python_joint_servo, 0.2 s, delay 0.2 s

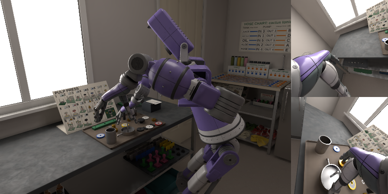R joints 121 33 -117 129 -142 70 -80, 435 -40 81, 0 -1 -100, 98 20 0, 96, tips 16 -9 124, 21 103 125, 4 104 125, -12 103 121. L joints 115 113 -60 123 96 -78 17, 329 453 321, 0 0 -100, -100 -9 0, 96, tips 15 12 123, 21 -106 124, 4 -106 125, -13 -107 122. Torso joints 434. Base. Camera 80 1129 611, 19 -94 -29, -98 -18 -3
right.servo_j([2.108, 0.575, -2.050, 2.244, -2.475, 1.229, -1.397])
right.gripper.move(0.096)
right.move_thumb(0.016, -0.009, 0.124)
right.move_index(0.021, 0.103, 0.125)
right.move_middle(0.004, 0.104, 0.125)
right.move_ring(-0.012, 0.103, 0.121)
left.servo_j([1.999, 1.980, -1.056, 2.140, 1.675, -1.362, 0.290])
left.gripper.move(0.096)
left.move_thumb(0.015, 0.012, 0.123)
left.move_index(0.021, -0.106, 0.124)
left.move_middle(0.004, -0.106, 0.125)
left.move_ring(-0.013, -0.107, 0.122)
torso.move(0.434)
base.move(0.000, 0.000, 0.000)

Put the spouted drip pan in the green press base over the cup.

right.servo_j([2.097, 0.576, -2.054, 2.240, -2.490, 1.224, -1.394])
right.move_thumb(0.015, -0.009, 0.124)
right.move_middle(0.004, 0.104, 0.126)
